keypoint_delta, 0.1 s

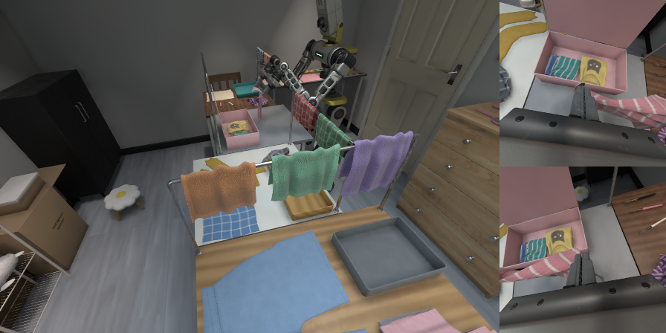R 18 526 1595, -67 73 -14, -20 0 98, 2. L 60 525 1398, -66 74 -14, -20 0 98, 1. Base. Camera 1583, -4 64 77, 100 6 0

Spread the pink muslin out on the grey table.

R502512502490490494489489503 L502504499500500496498500504 B500500500
